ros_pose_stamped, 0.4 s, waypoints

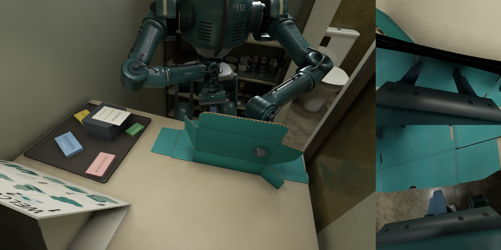R 303 -18 1, 45 12 -89, -18 -96 -22, 0. L 520 37 15, 0 0 -100, -29 -96 0, 76. Base. Camera 913 -196 529, -74 8 -67, 7 100 4
right_pose: {position: {x: 0.3028, y: -0.0183, z: 0.0014}, orientation: {x: -0.964, y: 0.113, z: -0.222, w: 0.089}}
right_gripper: {position: 0.0000}
left_pose: {position: {x: 0.5202, y: 0.0371, z: 0.0149}, orientation: {x: 0.989, y: -0.148, z: -0.001, w: 0.000}}
left_gripper: {position: 0.0756}
base: {forward: 0.0000, left: 0.0000, turn_left: 0.000}

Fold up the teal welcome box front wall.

right_pose: {position: {x: 0.3184, y: -0.0226, z: 0.0198}, orientation: {x: -0.964, y: 0.112, z: -0.221, w: 0.094}}
left_pose: {position: {x: 0.5193, y: 0.0375, z: 0.0009}, orientation: {x: 0.989, y: -0.148, z: -0.001, w: 0.002}}
left_gripper: {position: 0.0754}
